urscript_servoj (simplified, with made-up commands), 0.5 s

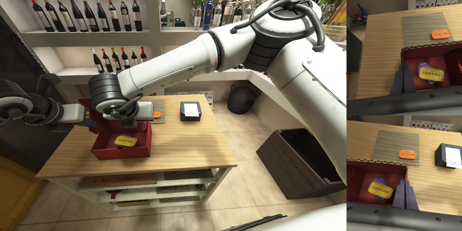R joints 114 3 -107 98 -101 80 110, 505 23 171, 54 -11 -83, -23 -97 -2, 2. L joints 61 49 -48 117 -124 91 45, 542 220 167, 55 -9 -83, -14 -99 2, 2. Torso joints 388. Base. Head -14 42. Camera 151 -20 503, 72 -18 -67, -24 -97 0
right: servoj([1.9817, 0.0462, -1.8697, 1.7076, -1.7692, 1.4020, 1.9154])
right: rq_move(251)
left: servoj([1.0561, 0.8626, -0.8330, 2.0476, -2.1646, 1.5939, 0.7877])
left: rq_move(251)
set_torso([0.388])
set_base([0.000, 0.000, 0.0000])
set_head([-0.2429, 0.7326])

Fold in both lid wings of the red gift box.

right: servoj([1.9851, -0.0853, -1.9901, 1.8681, -2.0072, 1.4855, 2.2632])
right: rq_move(199)
left: servoj([0.7981, 1.0446, -0.8227, 2.2972, -2.4573, 1.3115, 0.9439])
left: rq_move(255)
